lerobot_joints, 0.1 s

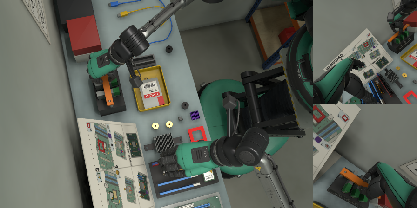R joints 81 22 -64 70 47 -72 37, 681 -85 133, -1 0 -100, 99 10 -1, 8, tips 15 29 124, 16 59 126, 7 45 63, -10 43 55, -22 42 51. L joints 78 56 -49 123 61 -97 55, 483 185 246, 0 0 -100, -100 0 0, 96, tips 15 12 123, 21 -106 124, 4 -106 125, -12 -107 122, -28 -104 102. Torso joints 239. Base. Camera 612 240 1026, -9 -25 -96, -99 14 6
{"right_j1.pos": 81.1, "right_j2.pos": 21.9, "right_j3.pos": -64.2, "right_j4.pos": 69.6, "right_j5.pos": 47.0, "right_j6.pos": -72.4, "right_j7.pos": 37.0, "right_grip.pos": 8, "right_thumb_x.pos": 15.4, "right_thumb_y.pos": 29.5, "right_thumb_z.pos": 124.4, "right_index_x.pos": 15.6, "right_index_y.pos": 59.3, "right_index_z.pos": 125.8, "right_middle_x.pos": 6.6, "right_middle_y.pos": 44.8, "right_middle_z.pos": 63.1, "right_ring_x.pos": -10.1, "right_ring_y.pos": 43.3, "right_ring_z.pos": 55.5, "right_little_x.pos": -21.6, "right_little_y.pos": 41.9, "right_little_z.pos": 50.9, "left_j1.pos": 77.9, "left_j2.pos": 56.3, "left_j3.pos": -49.1, "left_j4.pos": 123.4, "left_j5.pos": 61.3, "left_j6.pos": -96.7, "left_j7.pos": 54.5, "left_grip.pos": 100, "left_thumb_x.pos": 15.1, "left_thumb_y.pos": 12.0, "left_thumb_z.pos": 123.1, "left_index_x.pos": 21.1, "left_index_y.pos": -105.7, "left_index_z.pos": 124.2, "left_middle_x.pos": 4.0, "left_middle_y.pos": -106.2, "left_middle_z.pos": 125.3, "left_ring_x.pos": -12.5, "left_ring_y.pos": -106.9, "left_ring_z.pos": 121.5, "left_little_x.pos": -28.1, "left_little_y.pos": -104.4, "left_little_z.pos": 102.2, "t1.pos": 239.3, "forward.pos": 0.0, "left.pos": 0.0, "turn_left.pos": 0.0}

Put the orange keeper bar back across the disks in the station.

{"right_j1.pos": 80.8, "right_j2.pos": 21.9, "right_j3.pos": -64.3, "right_j4.pos": 69.6, "right_j5.pos": 46.8, "right_j6.pos": -72.1, "right_j7.pos": 37.1, "right_grip.pos": 0, "right_thumb_x.pos": 16.8, "right_thumb_y.pos": 42.4, "right_thumb_z.pos": 121.1, "right_index_x.pos": 17.5, "right_index_y.pos": 47.0, "right_index_z.pos": 121.3, "right_middle_x.pos": 6.6, "right_middle_y.pos": 44.8, "right_middle_z.pos": 63.0, "right_ring_x.pos": -10.3, "right_ring_y.pos": 43.7, "right_ring_z.pos": 55.2, "right_little_x.pos": -21.1, "right_little_y.pos": 41.9, "right_little_z.pos": 50.9, "left_j1.pos": 77.8, "left_j2.pos": 56.4, "left_j3.pos": -49.1, "left_j4.pos": 123.4, "left_j5.pos": 61.3, "left_j6.pos": -96.7, "left_j7.pos": 54.5, "left_grip.pos": 100, "left_thumb_x.pos": 15.1, "left_thumb_y.pos": 12.0, "left_thumb_z.pos": 123.1, "left_index_x.pos": 21.1, "left_index_y.pos": -105.7, "left_index_z.pos": 124.2, "left_middle_x.pos": 4.0, "left_middle_y.pos": -106.2, "left_middle_z.pos": 125.3, "left_ring_x.pos": -12.5, "left_ring_y.pos": -106.9, "left_ring_z.pos": 121.5, "left_little_x.pos": -28.1, "left_little_y.pos": -104.4, "left_little_z.pos": 102.2, "t1.pos": 239.3, "forward.pos": 0.0, "left.pos": 0.0, "turn_left.pos": 0.0}
